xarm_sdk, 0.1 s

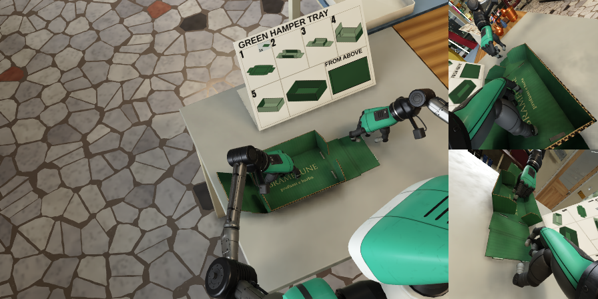R 577 -219 26, 6 12 -99, 36 92 13, 26, tips 16 19 106, 17 75 108, 6 44 74, -10 40 66, -21 39 59. L 561 66 16, 2 0 -100, -1 100 0, 57, tips 15 3 124, 15 -95 126, 6 -43 74, -10 -40 66, -22 -39 60. Base. Camera -138 341 1327, 55 -10 -83, -35 -93 -12
right.set_servo_cartesian([577.4, -219.2, 25.6, 172.3, 0.6, 158.6])
right.set_gripper_position(227)
right.move_thumb(16.4, 18.8, 106.4)
right.move_index(16.6, 75.2, 108.0)
right.move_middle(6.3, 43.6, 74.1)
right.move_ring(-9.8, 40.4, 66.0)
right.move_little(-21.3, 39.5, 59.4)
left.set_servo_cartesian([560.9, 65.6, 16.1, -179.8, 1.0, -179.5])
left.set_gripper_position(505)
left.move_thumb(15.4, 2.7, 124.3)
left.move_index(15.2, -95.4, 125.7)
left.move_middle(6.4, -43.2, 74.4)
left.move_ring(-9.8, -40.4, 66.1)
left.move_little(-21.6, -39.3, 59.6)
base.move(0.0, 0.0, 0.0)

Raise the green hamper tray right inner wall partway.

right.set_servo_cartesian([579.2, -219.4, 23.8, 172.3, 0.5, 158.6])
right.set_gripper_position(229)
right.move_thumb(16.1, 18.1, 106.6)
right.move_index(16.7, 75.4, 108.0)
right.move_middle(6.3, 43.6, 74.2)
right.move_ring(-9.9, 40.4, 66.1)
right.move_little(-20.6, 39.5, 59.4)
left.set_servo_cartesian([561.2, 66.6, 2.3, -181.9, 0.6, -179.3])
left.set_gripper_position(496)
left.move_thumb(12.8, 1.0, 125.1)
left.move_index(14.3, -96.5, 126.2)
left.move_middle(6.4, -43.2, 73.7)
left.move_ring(-10.1, -40.5, 66.3)
left.move_little(-21.5, -39.3, 59.7)
